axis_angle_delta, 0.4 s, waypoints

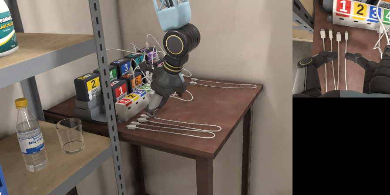R 604 -39 51, 42 -15 -89, -8 -99 13, 19, tips 0 -23 158, 30 125 157, 0 20 160, -30 125 157. Base. Camera 191 822 484, 43 -82 -37, -90 -43 -9

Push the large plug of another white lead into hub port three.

position: 1.6 0.1 -1.0; rotation: 0.00 0.01 1.00 1.5; gripper: 2.0; thumb: 0.0 0.0 0.0; index: 0.0 0.0 0.0; middle: 0.0 0.0 0.0
base: 0.0 0.0 0.0
